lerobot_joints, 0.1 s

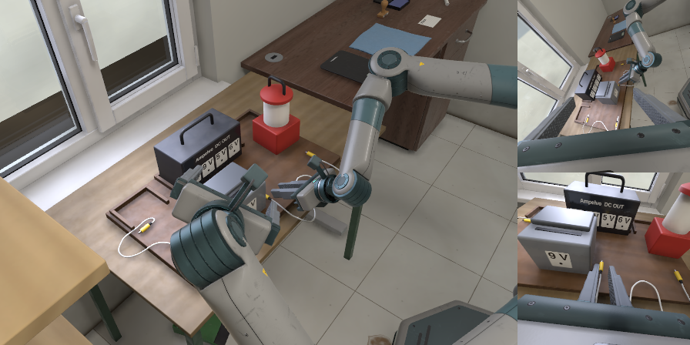R joints 87 6 -112 101 -148 96 121, 697 -2 828, 79 -23 -57, -29 -96 0, 20. L joints 71 57 -27 87 -66 90 -59, 638 350 1182, 31 -79 -53, -92 -12 -36, 128. Torso joints 628. Base. Camera 367 818 1741, 31 -65 -69, -91 -42 -2
{"right_j1.pos": 86.5, "right_j2.pos": 6.4, "right_j3.pos": -112.2, "right_j4.pos": 101.4, "right_j5.pos": -147.5, "right_j6.pos": 95.7, "right_j7.pos": 121.4, "right_grip.pos": 16, "left_j1.pos": 70.8, "left_j2.pos": 57.4, "left_j3.pos": -26.8, "left_j4.pos": 87.3, "left_j5.pos": -65.6, "left_j6.pos": 90.1, "left_j7.pos": -59.2, "left_grip.pos": 100, "t1.pos": 628.2, "forward.pos": 0.0, "left.pos": 0.0, "turn_left.pos": 0.0}

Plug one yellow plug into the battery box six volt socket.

{"right_j1.pos": 86.5, "right_j2.pos": 6.5, "right_j3.pos": -112.3, "right_j4.pos": 101.3, "right_j5.pos": -147.6, "right_j6.pos": 95.5, "right_j7.pos": 121.4, "right_grip.pos": 16, "left_j1.pos": 70.8, "left_j2.pos": 57.4, "left_j3.pos": -26.8, "left_j4.pos": 87.3, "left_j5.pos": -65.6, "left_j6.pos": 90.1, "left_j7.pos": -59.2, "left_grip.pos": 100, "t1.pos": 628.2, "forward.pos": 0.0, "left.pos": 0.0, "turn_left.pos": 0.0}
